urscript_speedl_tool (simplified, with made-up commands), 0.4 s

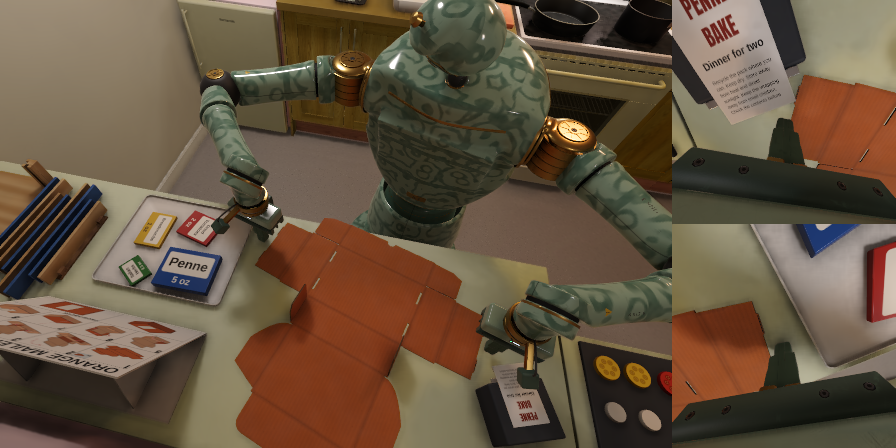R -152 693 443, 2 100 1, -88 2 48, 0. L 330 674 182, 0 100 1, -88 -1 47, 0. Base. Camera 711, 3 82 57, 100 -4 0

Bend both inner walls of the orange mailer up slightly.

right: speedl(in_tool([-0.001, 0.000, 0.018, 0.00, 0.01, 0.00]), a=5)
right: rq_move(255)
left: speedl(in_tool([-0.002, -0.008, 0.063, 0.00, 0.00, 0.00]), a=5)
left: rq_move(255)
set_base([0.000, 0.000, 0.000])
